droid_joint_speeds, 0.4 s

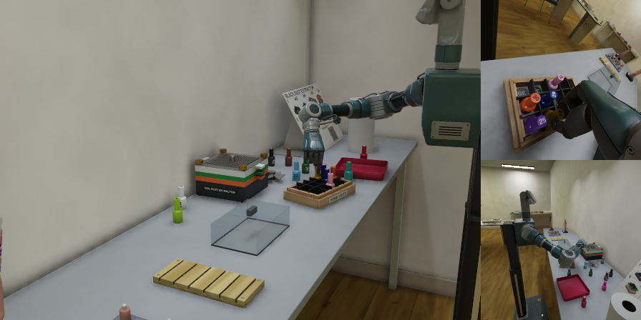R joints 60 49 -68 97 105 -77 -71, 460 -107 977, -1 1 -100, -37 93 1, 10, tips 16 28 125, 16 61 126, 7 45 63, -10 43 56, -22 41 51. Torso joints 787. Base. Camera 124 1592 1488, 34 -90 -27, -94 -35 -2

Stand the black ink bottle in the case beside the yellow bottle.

[0.05, 0.01, 0.03, 0.02, 0.03, -0.05, 0.04, 0.70, 0.000, -0.029, 0.000, -0.001, 0.036, -0.002, 0.000, -0.003, 0.015, 0.001, -0.003, 0.015, 0.000, -0.004, 0.012, 0.000, 0.000, 0.000, 0.000]
